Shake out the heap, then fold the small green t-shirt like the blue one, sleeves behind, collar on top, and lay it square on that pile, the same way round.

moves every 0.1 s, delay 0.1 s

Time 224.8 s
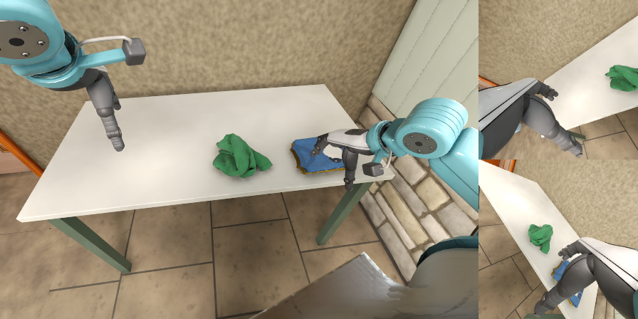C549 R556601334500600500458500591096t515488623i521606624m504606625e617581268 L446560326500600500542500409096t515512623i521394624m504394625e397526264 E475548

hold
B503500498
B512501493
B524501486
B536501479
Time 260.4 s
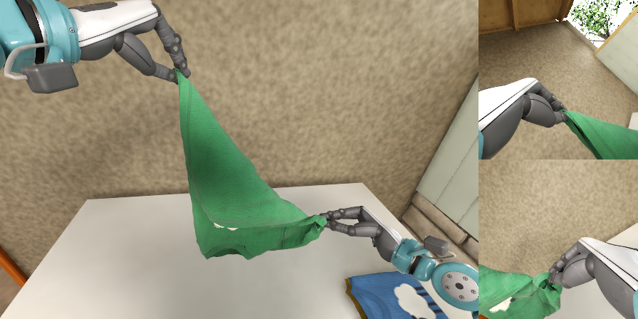C532 R549593337404515525526500597000t515537625i522549625m504546624e612600234 L477515338541571558460571442000t515460625i522449626m508448626e385529274 E494532

hold
Rt505534483i497478489m501493496
Rt502515493i499495497m500507500
Rt501490499i500517501m500519501
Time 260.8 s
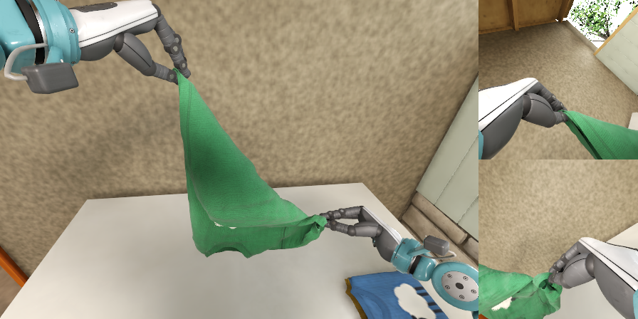C532 R549593337404515525526500597000t515537625i521549625m504547624e612600234 L477515338541571558460571442000t515460625i522449626m508448626e385530274 E494532

Rt500479500i500526500m500530502
Rt501475500i499526499m500526501
Rt500484500i499516499m500514500
Rt500495500i500505500
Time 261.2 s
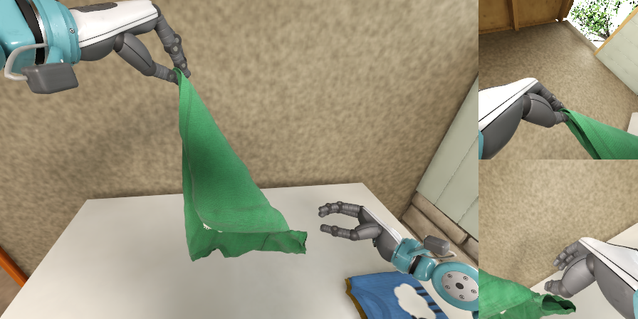C532 R549593337404515525526500597042t515519624i521575625m504576625e612600234 L477515338541571558460571442000t515460625i522449626m508448626e385530274 E494532

Rm500499500
Rt500501500
Rt500501500
hold
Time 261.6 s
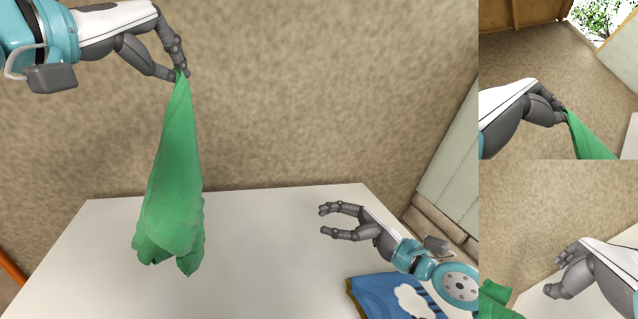C532 R549593337404515525526500597045t515517624i521577626m504576625e612600234 L477515338541571558460571442000t515460625i522449626m508448625e385530274 E494532

hold
hold
hold
hold
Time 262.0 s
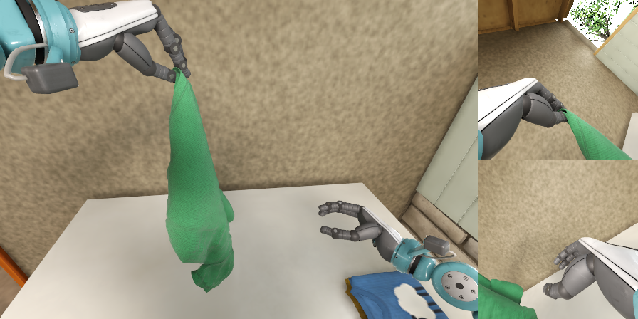C532 R549593337404515525526500597044t515517624i521577626m504576625e612600234 L477515338541571558460571442000t515460625i522449626m508448625e385530274 E494532

hold
hold
hold
hold
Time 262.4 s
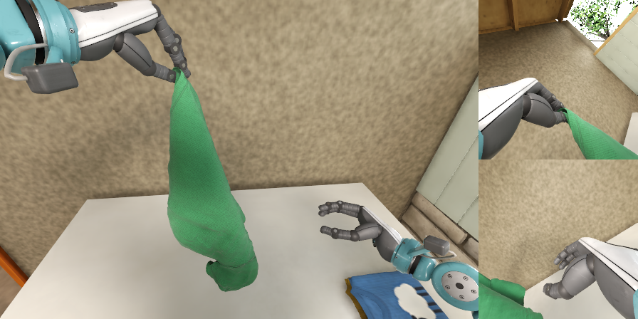C532 R549593337404515525526500597044t515517624i521577626m504576625e612600234 L477515338541571558460571442000t515460625i522449626m508448626e385530274 E494532

hold
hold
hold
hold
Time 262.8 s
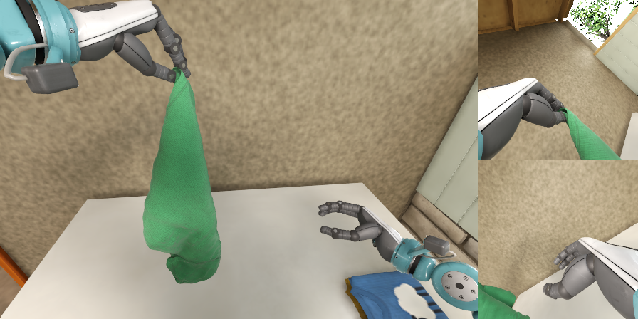C532 R549593337404515525526500597044t515517624i521577626m504576625e612600234 L477515338541571558460571442000t515460625i522449626m508448625e385530274 E494532

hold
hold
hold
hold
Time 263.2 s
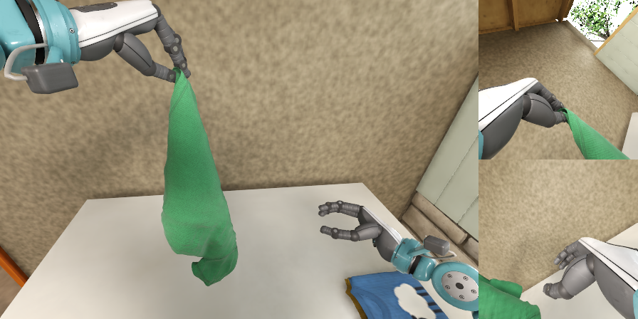C532 R549593337404515525526500597044t515517624i521577626m504576625e612600234 L477515338541571558460571442000t515460625i522449626m508448625e385530274 E494532

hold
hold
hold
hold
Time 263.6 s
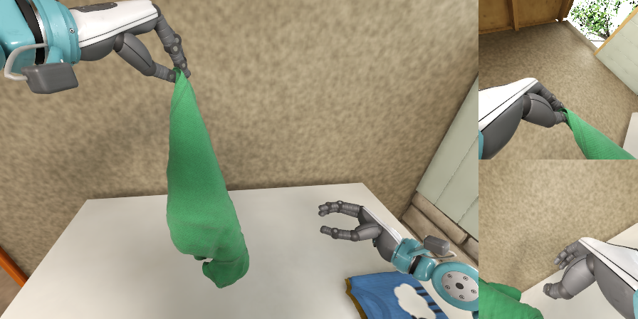C532 R549593337404515525526500597044t515517624i521577626m504576625e612600234 L477515338541571558460571442000t515460625i522449626m508448625e385530274 E494532

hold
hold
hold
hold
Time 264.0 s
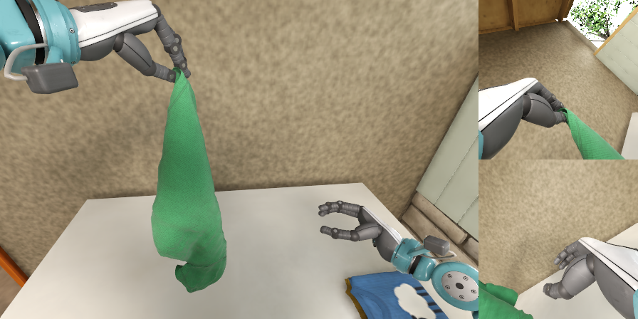C532 R549593337404515525526500597044t515517624i521577626m504576625e612600234 L477515338541571558460571442000t515460625i522449626m508448625e385530274 E494532

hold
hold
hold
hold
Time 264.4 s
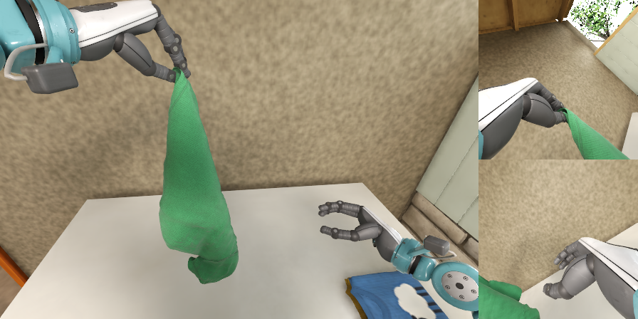C532 R549593337404515525526500597044t515517624i521577626m504576625e612600234 L477515338541571558460571442000t515460625i522449626m508448625e385530274 E494532

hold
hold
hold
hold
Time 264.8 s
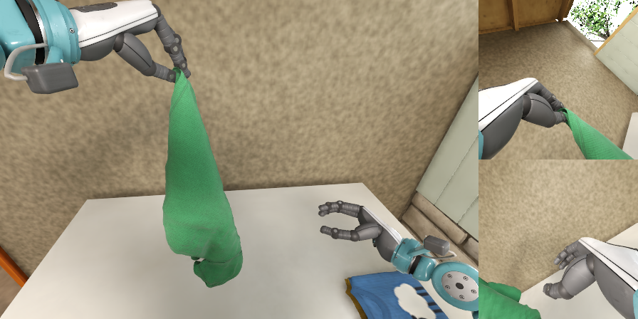C532 R549593337404515525526500597044t515517624i521577626m504576625e612600234 L477515338541571558460571442000t515460625i522449626m508448625e385530274 E494532

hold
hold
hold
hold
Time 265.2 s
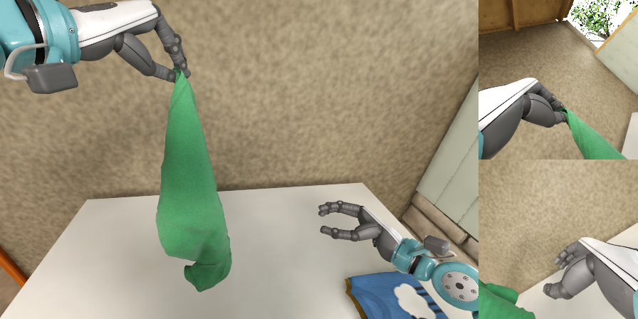C532 R549593337404515525526500597044t515517624i521577626m504576625e612600234 L477515338541571558460571442000t515460625i522449626m508448625e385530274 E494532

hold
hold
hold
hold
